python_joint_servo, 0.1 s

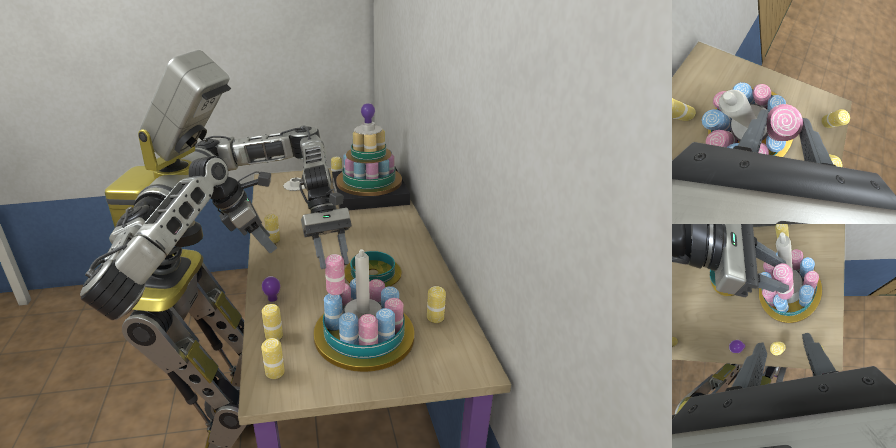R joints 111 74 -70 135 -74 90 38, 337 -216 1123, 42 23 -88, 47 -88 0, 51. L joints 97 8 -90 86 -92 53 14, 476 -157 1033, 25 -59 -77, -92 -39 0, 44. Torso joints 391. Base. Camera 651 -1176 1707, -14 86 -48, 99 14 -5
right.servo_j([1.940, 1.287, -1.229, 2.359, -1.289, 1.572, 0.656])
right.gripper.move(0.051)
left.servo_j([1.700, 0.139, -1.569, 1.498, -1.599, 0.918, 0.242])
left.gripper.move(0.044)
torso.move(0.391)
base.move(0.000, 0.000, 0.000)

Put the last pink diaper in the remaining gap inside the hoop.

right.servo_j([1.940, 1.285, -1.229, 2.359, -1.289, 1.572, 0.657])
left.servo_j([1.675, 0.074, -1.564, 1.423, -1.583, 0.909, 0.176])
left.gripper.move(0.041)
